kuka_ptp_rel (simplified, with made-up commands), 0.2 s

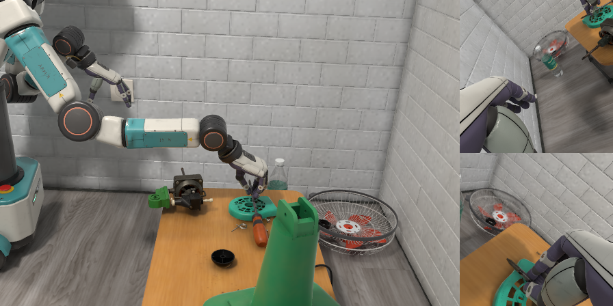R joints 54 23 -2 64 30 -52 -6, 755 -358 317, 6 8 -99, 100 -6 5, 0, tips 16 40 121, 22 54 121, 6 54 122, -12 52 119, -28 53 106. L joints 12 -1 -52 143 -40 -101 29, 381 -14 458, 0 0 -100, -100 0 0, 93, tips 15 10 122, 21 -103 119, 4 -105 123, -13 -106 119, -28 -102 98. Torso joints 6. Camera 435 -1469 951, 20 89 -41, 98 -20 4

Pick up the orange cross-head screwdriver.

R: PTP_REL {A1 -0.07, A2 -0.47, A3 -0.91, A4 -0.22, A5 -2.72, A6 0.61, A7 0.95}
